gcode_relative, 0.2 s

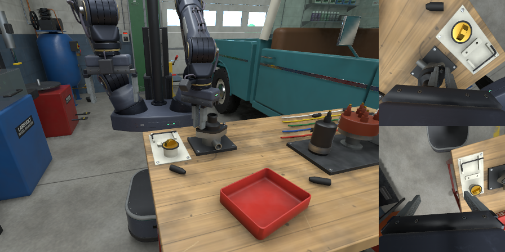R 483 -106 1016, 0 0 -100, 0 100 0, 110. L 492 145 923, 0 0 -100, -67 -74 1, 15. Base. Camera 1081 47 1187, -91 10 -41, 11 99 0

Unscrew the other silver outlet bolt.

T2 G91 G1 X0.0 Y-0.1 Z0.9 A0.0 B0.0 C0.0 S23.9
